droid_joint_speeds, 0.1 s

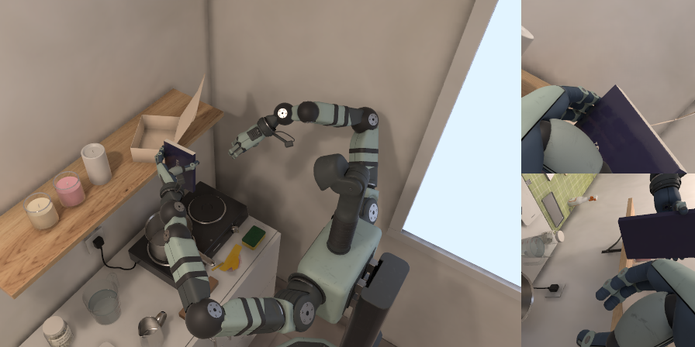R joints 153 46 68 104 43 -30 -90, 481 -109 1381, 51 5 -86, 21 96 18, 32, tips 13 17 104, 20 62 105, 5 62 105, -9 34 55. L joints 147 51 54 101 -1 -8 35, 549 91 1488, 9 -100 4, -100 -9 -1, 81, tips 13 18 99, 18 -96 100, 3 -95 102, -11 -96 98. Torso joints 831. Camera -160 812 2466, 36 -59 -73, -84 -55 4

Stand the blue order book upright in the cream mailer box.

[-0.28, -0.04, -0.09, 0.34, 0.12, 0.35, 0.56, 0.60, 0.000, 0.000, 0.000, 0.000, 0.000, 0.000, 0.000, 0.000, 0.000, 0.000, 0.000, 0.000, -0.15, -0.34, 0.06, -0.71, -0.05, -0.24, 0.09, 0.00, 0.000, 0.000, 0.000, 0.000, 0.000, 0.000, 0.000, 0.000, 0.000, 0.000, 0.000, 0.000, 0.000]
